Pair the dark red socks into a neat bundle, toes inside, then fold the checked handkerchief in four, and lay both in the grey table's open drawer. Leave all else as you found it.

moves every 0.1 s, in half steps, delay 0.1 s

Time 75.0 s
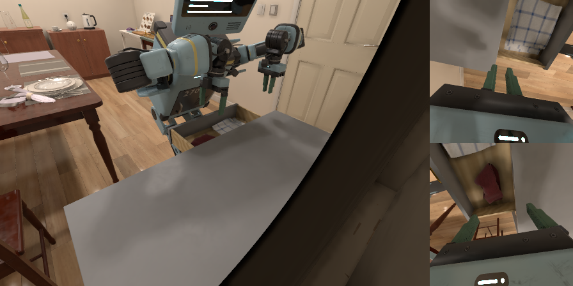C536 R502590431490599491565500424104e447544390 L567589474500600500435500576020e608542539

R500500500
hold
hold
hold
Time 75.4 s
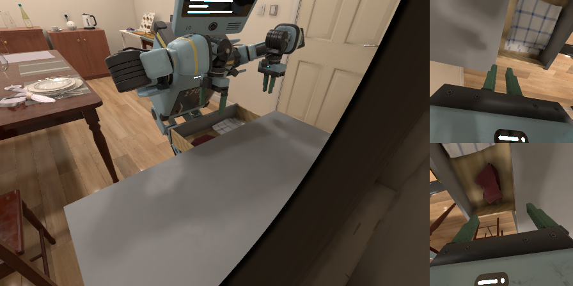C536 R502590431490599491565500424104e447544390 L567589475500600500435500576020e608543539

hold
hold
hold
hold
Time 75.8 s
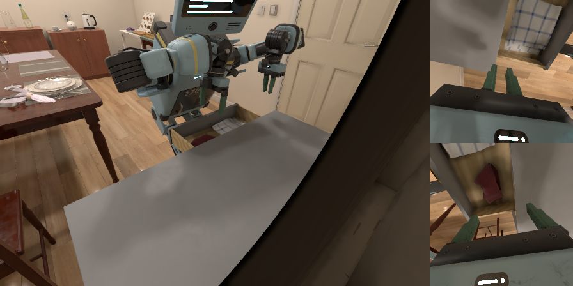C536 R502590431490599491565500424104e447544390 L567589474500600500435500576020e608543539

hold
hold
hold
hold
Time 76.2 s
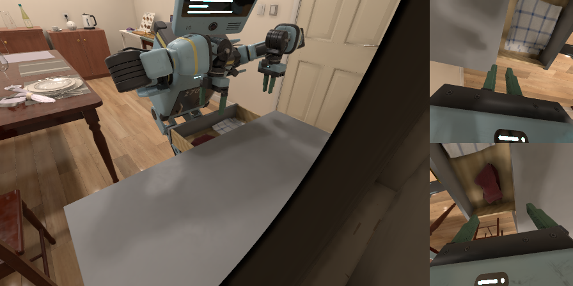C536 R502590431490599491565500424104e447544390 L567589474500600500435500576020e608543539

done
